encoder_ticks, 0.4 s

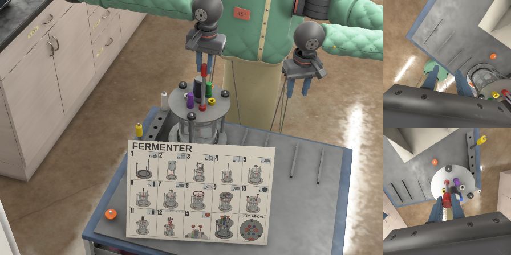R joints 110 39 -87 115 -70 97 80, 640 -78 360, 0 0 -100, -4 -100 0, 20. L joints 101 56 -83 127 104 -99 -80, 588 213 289, 0 0 -100, 46 -89 0, 40. Torso joints 713. Base. Camera 1897 184 1304, -71 -17 -68, -25 97 2
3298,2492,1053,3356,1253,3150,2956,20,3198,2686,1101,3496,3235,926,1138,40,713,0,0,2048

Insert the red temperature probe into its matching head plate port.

3271,2498,1025,3379,1215,3117,2962,0,3198,2686,1101,3496,3235,926,1138,40,713,0,0,2048
